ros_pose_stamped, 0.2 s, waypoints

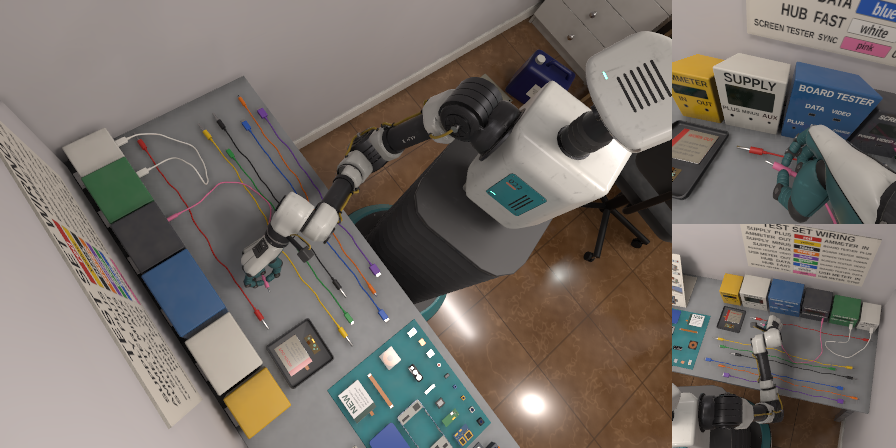R 491 -299 59, 18 38 -91, 90 -44 0, 0, tips 18 36 106, 19 56 108, 7 44 63, -10 42 57, -22 42 51. Base. Camera 638 -206 1118, -34 -5 -94, -61 77 18
pose: {position: {x: 0.4911, y: -0.2988, z: 0.0594}, orientation: {x: -0.827, y: -0.518, z: -0.183, w: 0.116}}
gripper: {position: 0.0000}
thumb: {thumb_x: 0.0177, thumb_y: 0.0360, thumb_z: 0.1058}
index: {index_x: 0.0189, index_y: 0.0556, index_z: 0.1076}
middle: {middle_x: 0.0066, middle_y: 0.0445, middle_z: 0.0631}
ring: {ring_x: -0.0098, ring_y: 0.0417, ring_z: 0.0565}
little: {little_x: -0.0218, little_y: 0.0417, little_z: 0.0514}
base: {forward: 0.0000, left: 0.0000, turn_left: 0.000}

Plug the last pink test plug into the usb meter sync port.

pose: {position: {x: 0.4794, y: -0.3482, z: 0.0608}, orientation: {x: -0.869, y: -0.444, z: -0.193, w: 0.101}}
thumb: {thumb_x: 0.0184, thumb_y: 0.0394, thumb_z: 0.1046}
index: {index_x: 0.0199, index_y: 0.0506, index_z: 0.1056}
middle: {middle_x: 0.0066, middle_y: 0.0445, middle_z: 0.0632}
ring: {ring_x: -0.0107, ring_y: 0.0421, ring_z: 0.0560}
little: {little_x: -0.0214, little_y: 0.0415, little_z: 0.0515}
